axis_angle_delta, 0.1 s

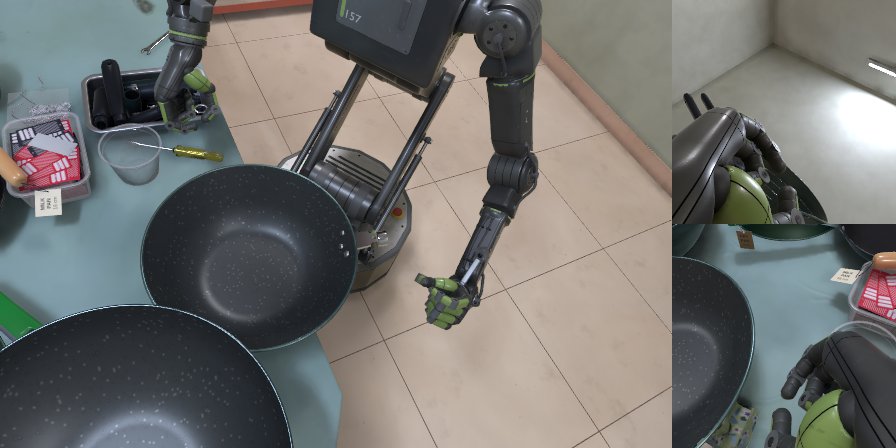R 430 -153 152, 3 59 -80, 85 -43 -29, 2, tips 18 34 106, 18 59 108, 7 44 74, -10 40 66, -22 39 60. L 440 316 74, 40 -80 45, -55 -60 -57, 5, tips 18 -32 107, 18 -62 108, 6 -43 74, -10 -41 66, -21 -39 59. Camera 849 244 750, -53 -15 -83, -48 86 16

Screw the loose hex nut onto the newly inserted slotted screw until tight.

right position: 0.0 -0.1 0.2; rotation: -0.32 -0.29 -0.90 0.1; gripper: 1.4; thumb: -0.1 -1.2 0.0; index: -0.1 1.2 -0.1; middle: 0.0 0.0 -0.1; ring: 0.0 0.0 0.0; little: 0.0 0.0 0.0
left position: -0.1 0.2 0.1; rotation: -0.12 0.99 0.08 0.1; gripper: 1.7; thumb: -0.1 1.2 0.0; index: -0.1 -1.2 0.0; middle: 0.0 0.0 0.0; ring: 0.0 0.0 -0.1; little: 0.0 0.0 -0.1
